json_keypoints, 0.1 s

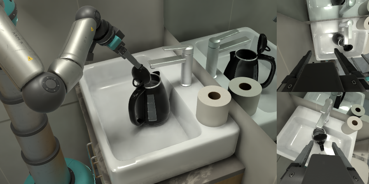R 394 -122 361, 52 16 -84, 30 -96 0, 66. L 540 128 522, 0 0 -100, 0 -100 0, 80. Camera 170 -913 904, 23 74 -64, 94 -34 -6
{"right": {"points": [330.8, -140.7, 461.6, 381.1, -80.7, 361.1, 406.4, -162.5, 361.4]}, "left": {"points": [540.2, 128.4, 641.6, 540.0, 78.4, 521.6, 540.0, 178.4, 521.6]}}

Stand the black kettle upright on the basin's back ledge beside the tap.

{"right": {"points": [307.3, -163.0, 424.2, 347.8, -97.4, 322.8, 384.9, -174.6, 323.8]}, "left": {"points": [540.0, 128.3, 641.7, 539.9, 78.3, 521.7, 540.0, 178.3, 521.7]}}
